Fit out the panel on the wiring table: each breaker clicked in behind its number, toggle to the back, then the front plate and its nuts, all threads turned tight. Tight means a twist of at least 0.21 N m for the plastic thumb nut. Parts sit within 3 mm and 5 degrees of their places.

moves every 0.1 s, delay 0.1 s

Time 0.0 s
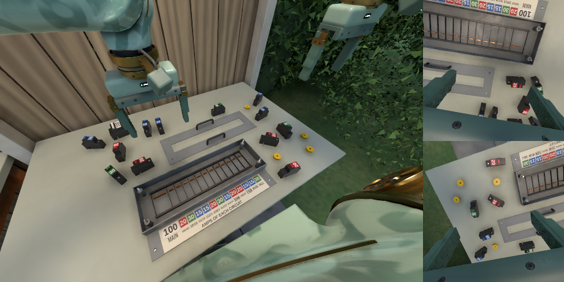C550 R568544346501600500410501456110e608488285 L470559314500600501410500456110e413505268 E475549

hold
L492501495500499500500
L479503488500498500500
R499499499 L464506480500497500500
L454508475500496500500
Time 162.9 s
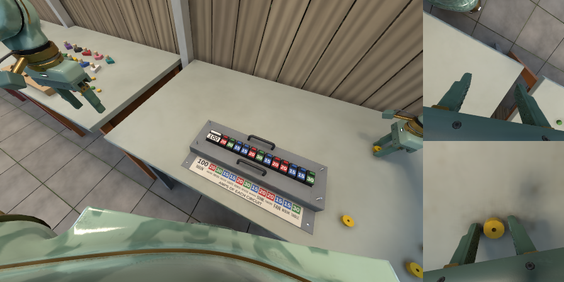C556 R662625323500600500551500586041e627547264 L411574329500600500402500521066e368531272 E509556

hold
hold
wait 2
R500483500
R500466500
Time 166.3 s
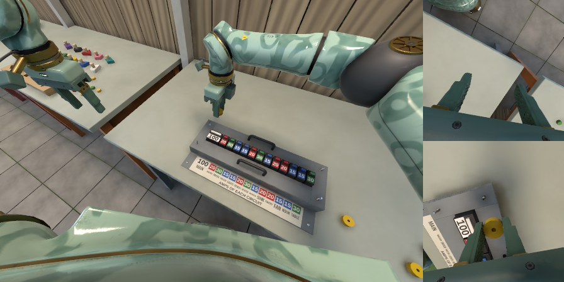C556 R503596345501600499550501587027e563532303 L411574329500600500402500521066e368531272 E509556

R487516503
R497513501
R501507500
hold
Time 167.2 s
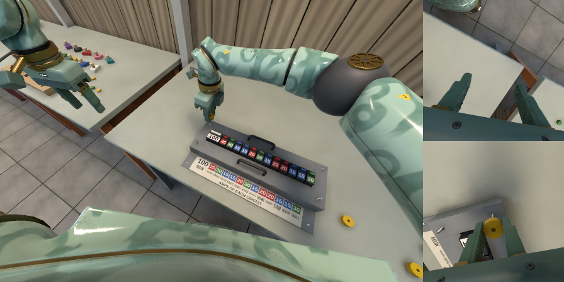C556 R497604346500600500550500587027e554538303 L411574329500600500402500521066e368531272 E509556

R500507500
hold
hold
hold
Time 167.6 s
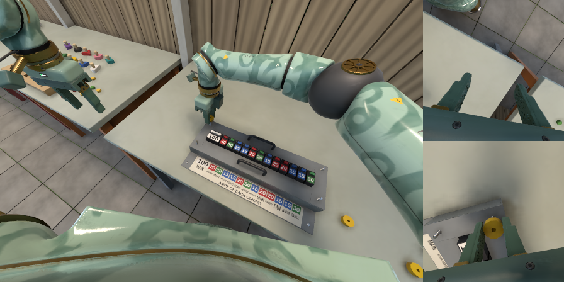C556 R497607346500600500550500587027e554540303 L411574329500600500402500521066e368531272 E509556

R500501499
R500503499
R500504499
R500504499
R500505499
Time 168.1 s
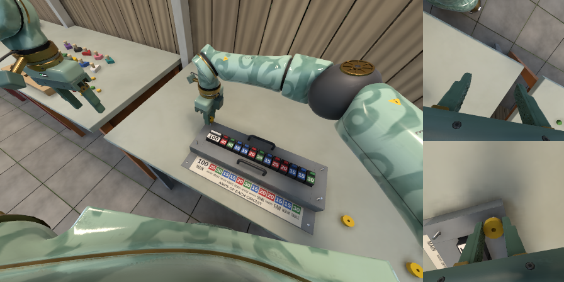C556 R497608346500600500550500587027e554540303 L411574329500600500402500521066e368531272 E509556

R500505500
R500505500
R500505499
R500505499
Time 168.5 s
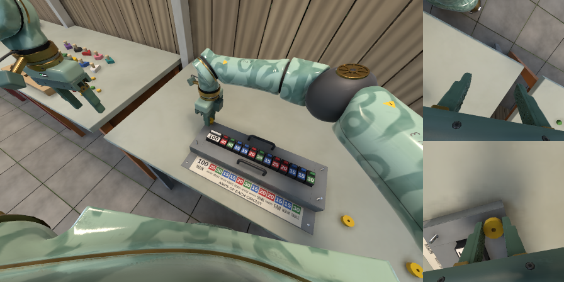C556 R497610346500600500550500587027e554542303 L411574329500600500402500521066e368531272 E509556

R500505499
R500504500500508500500
R500503499500530500500
R500503499500548501500
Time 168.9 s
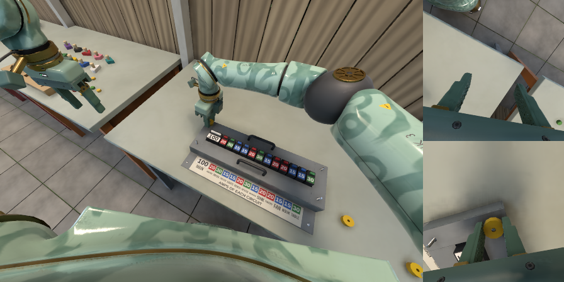C556 R497612346500600500554500584027e553543303 L411574329500600500402500521066e368531272 E509556

R500503499500555501500
R500500500500481500500
hold
hold
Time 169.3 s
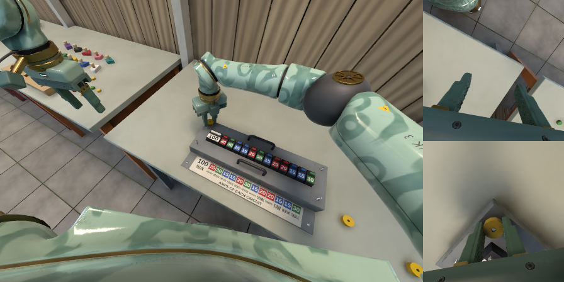C556 R497612346500600500581500559027e553544303 L411574329500600500402500521066e368531272 E509556

hold
hold
hold
R500500500500524500500
R500500500500547500500
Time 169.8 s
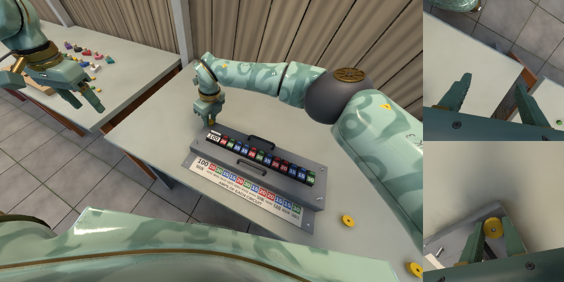C556 R497612346500600500569500573027e553543303 L411574329500600500402500521066e368531272 E509556

R500500500500555500500
R500500499500555501500
R499500499500554501500e501510499
R499500499500555501500
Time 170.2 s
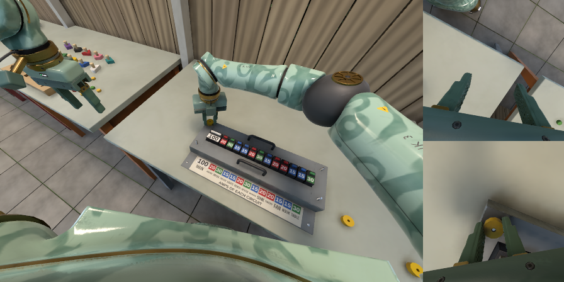C556 R497612346501600500600499505027e554545303 L411574329500600500402500521066e368531272 E509556

R499500499500555501500
R498500499500551501500
R498500499500532501500
R498500500500511501500
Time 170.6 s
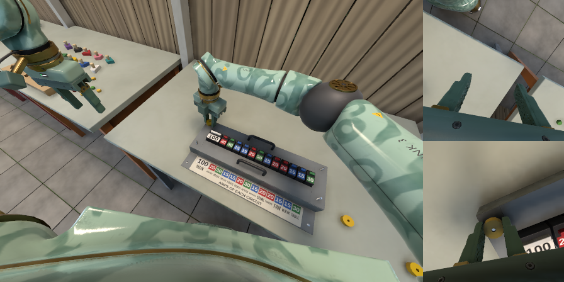C556 R497612346501600499572499431027e554548302 L411574329500600500402500521066e367531272 E509556

hold
hold
R500500500500500500500
hold
hold
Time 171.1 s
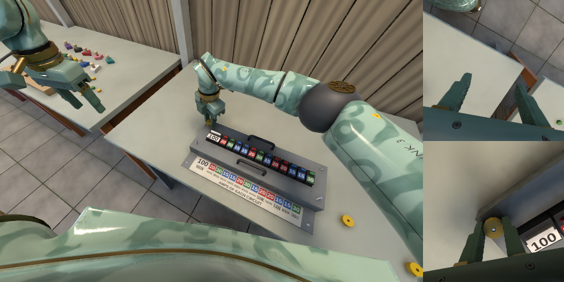C556 R497612346501600499564498423027e553549302 L411574329500600500402500521066e368531272 E509556

hold
R500500500500500500500
hold
hold
hold
R500500500500500500524
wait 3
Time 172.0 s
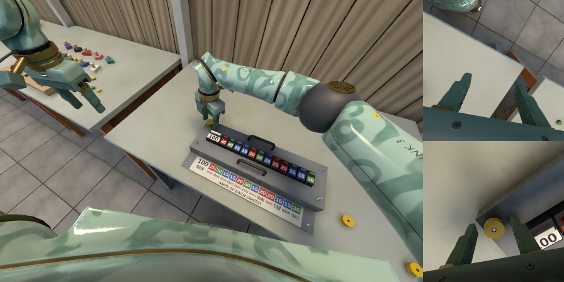C556 R497612346501600499564498423051e553549302 L411574329500600500402500521066e368531272 E509556

R500499499
R500489499500499501500
R500475499501498502500
R507463494501496501500
R520457487500493500500
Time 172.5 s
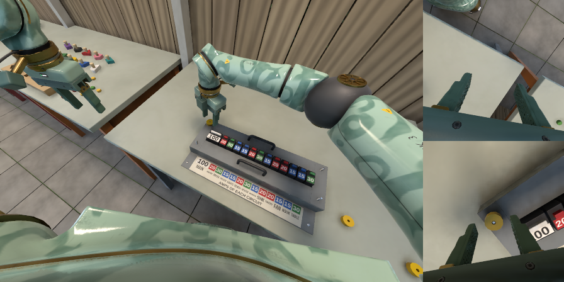C556 R498605346500600500566500425051e555546303 L411574329500600500402500521066e368531272 E509556

R534465480499491500500
R546481473499490500500
R552493469499489500500
R554497468499487500500
